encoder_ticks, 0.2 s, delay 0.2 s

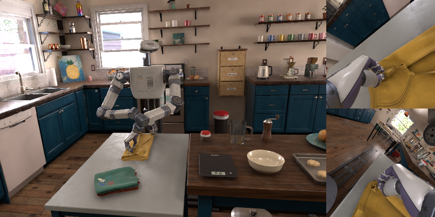R joints 22 28 -63 116 55 -57 -31, 298 63 828, -1 19 -98, -7 98 19, 0, tips 15 48 121, 21 58 126, 5 57 126, -13 50 121, -27 52 109. L joints 59 8 -66 53 76 -66 -51, 610 -17 834, -1 15 -99, -8 99 15, 0, tips 18 -48 121, 23 -61 127, 5 -53 125, -12 -50 121, -28 -51 109. Torso joints 745. Base. Camera 1918 366 1481, -96 -12 -27, -12 99 -4
2296,2362,1331,3371,2675,1399,1692,0,15,48,121,21,58,126,5,57,126,-13,50,121,-27,52,109,2722,2135,1294,2652,2917,1296,1471,0,18,-48,121,23,-61,127,5,-53,125,-12,-50,121,-28,-51,109,745,0,0,2048

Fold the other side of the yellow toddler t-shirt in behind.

2300,2357,1328,3370,2667,1385,1703,0,21,79,101,19,32,114,5,44,119,-13,51,121,-27,52,109,2721,2134,1296,2652,2918,1298,1470,0,21,-79,101,19,-32,113,5,-42,119,-12,-50,121,-28,-51,109,745,0,0,2048
